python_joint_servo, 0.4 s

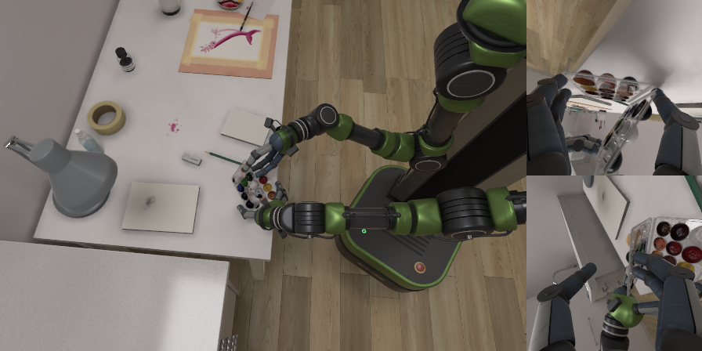R joints 63 -18 131 82 -42 111, 414 -525 134, 83 -30 -47, -44 17 -88, 50, tips 0 -34 146, 12 34 147, -12 33 147. L joints -55 51 37 17 -36 -142, 443 -483 23, -35 -60 -72, 90 -44 -7, 115, tips 0 62 147, 12 -71 144, -12 -70 148. Torso joints 457. Camera 708 -269 982, -32 -24 -92, -59 81 -1
right.servo_j([1.092, -0.309, 2.279, 1.438, -0.729, 1.940])
right.gripper.move(0.050)
right.move_thumb(0.000, -0.034, 0.146)
right.move_index(0.012, 0.034, 0.147)
right.move_middle(-0.012, 0.033, 0.147)
left.servo_j([-0.961, 0.890, 0.640, 0.293, -0.627, -2.473])
left.gripper.move(0.115)
left.move_thumb(0.000, 0.062, 0.147)
left.move_index(0.012, -0.071, 0.144)
left.move_middle(-0.012, -0.070, 0.148)
torso.move(0.457)

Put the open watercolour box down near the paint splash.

right.servo_j([1.092, -0.309, 2.279, 1.439, -0.729, 1.939])
right.move_thumb(0.000, -0.035, 0.145)
right.move_index(0.012, 0.033, 0.147)
left.servo_j([-0.960, 0.889, 0.641, 0.294, -0.627, -2.475])
left.gripper.move(0.126)
left.move_thumb(0.000, 0.090, 0.137)
left.move_index(0.012, -0.077, 0.144)
left.move_middle(-0.012, -0.047, 0.152)
